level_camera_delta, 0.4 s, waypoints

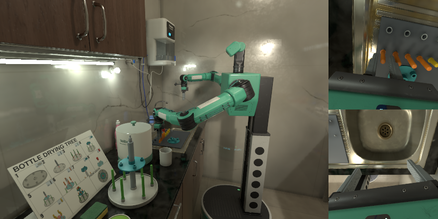R 203 321 1845, 0 100 -1, 17 1 99, 110. L -47 546 1325, 0 100 0, 33 0 94, 26. Base. Camera 609, 0 23 97, 100 2 0

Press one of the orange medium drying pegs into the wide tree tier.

R500500500 L500500500500500500474 B500500500
